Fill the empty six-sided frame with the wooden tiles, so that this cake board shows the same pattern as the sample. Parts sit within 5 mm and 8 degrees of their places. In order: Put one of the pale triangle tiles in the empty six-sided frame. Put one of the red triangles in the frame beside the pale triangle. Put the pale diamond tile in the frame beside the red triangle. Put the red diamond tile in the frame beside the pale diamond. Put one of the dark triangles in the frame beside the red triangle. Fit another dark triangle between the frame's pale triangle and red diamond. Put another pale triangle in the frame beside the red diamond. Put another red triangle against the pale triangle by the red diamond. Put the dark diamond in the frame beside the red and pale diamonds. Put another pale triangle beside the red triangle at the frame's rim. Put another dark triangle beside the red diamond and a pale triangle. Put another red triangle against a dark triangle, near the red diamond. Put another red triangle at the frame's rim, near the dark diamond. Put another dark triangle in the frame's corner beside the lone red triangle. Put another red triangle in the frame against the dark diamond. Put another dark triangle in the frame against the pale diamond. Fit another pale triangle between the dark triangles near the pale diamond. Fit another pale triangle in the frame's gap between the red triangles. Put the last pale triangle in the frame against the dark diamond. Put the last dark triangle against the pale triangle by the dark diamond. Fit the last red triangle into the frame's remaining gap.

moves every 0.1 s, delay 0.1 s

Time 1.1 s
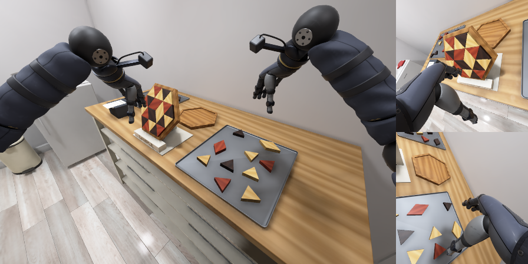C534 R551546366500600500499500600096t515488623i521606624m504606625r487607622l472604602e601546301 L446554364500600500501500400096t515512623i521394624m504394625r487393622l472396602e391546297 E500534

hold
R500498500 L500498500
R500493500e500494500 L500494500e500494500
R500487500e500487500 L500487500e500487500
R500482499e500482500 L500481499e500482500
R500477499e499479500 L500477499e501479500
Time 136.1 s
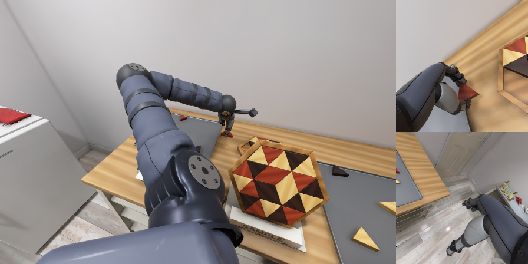C537 R642545201500600500598500518096t515488623i521606624m504606625r487607622l472604602e587545139 L537611397500600500470500405037t514480624i524429626m506428625r490460559l479461554e453534354 E580537

L546504481500505499500i500503499
L537507485500504499500t501496500r499499500
L528510489500503500500t501493499i499504499l500499501
L517512494500502500500t501489498i499506499m500504499r499499500l500499500
L508511497t501488498m500505499r500499498l500499499
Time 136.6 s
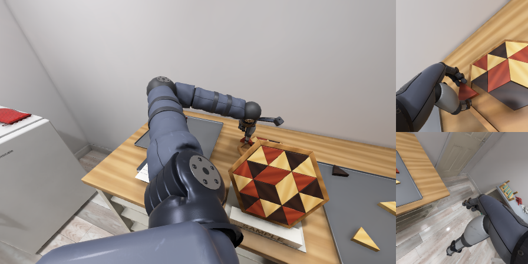C537 R642545201500600500598500518096t515488623i521606624m504606625r487607622l472604602e587545139 L558614389500600500462500407037t515480624i524429625m506428625r490459559l479459553e469546363 E580537

L502506499500501499500l500499498
L500502499t500490498r500499498
Lt500492499i498505499m501504499
Lt500493499i499504499m501503499
Lt500495500
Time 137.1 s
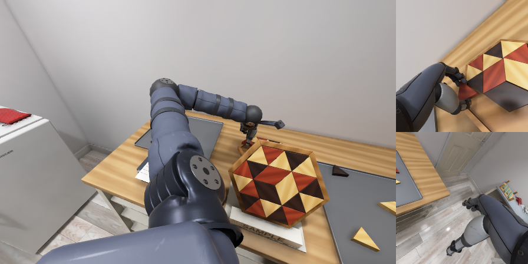C537 R642545201500600500598500518096t515488623i521606624m504606625r487607622l472604602e587545139 L559617388500600500461500408036t515479624i524430625m506428625r490457557l478458551e471547364 E580537

L500500499i499503500m500502500r500500501l501501501
L499500498500499501500t501495499r500501502
L499504499t501496499i499502500m500501500l501501502
L500508500r500501502l500501502
L500508500t500498500r500501503l500501503
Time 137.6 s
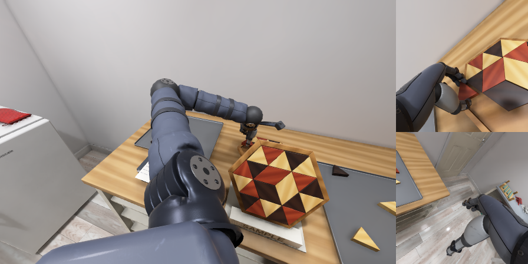C537 R642545201500600500598500518096t515488623i521606624m504606625r487607622l472604602e587545139 L559619388499600500462500407037t515480624i524429626m506428625r490458559l479460553e471548364 E580537

L500505500m501501500
L501502500t500497500r500500502
L502500499
L502500499i499502500
L502500499501500499500t500498500i499501500r500500501l501500501
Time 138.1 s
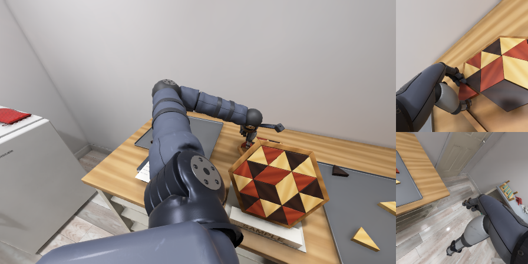C537 R642545201500600500598500518096t515488623i521606624m504606625r487607622l472604602e587545139 L560620388500600500462500407037t515481625i524429626m506428625r490459562l478460556e472548365 E580537

L500501498506500497500
L498503497511500496500r500500502l500500501
L498504496514500495500l500500501
L498504496513500494500l500500501
L499503497508500496500r500501501
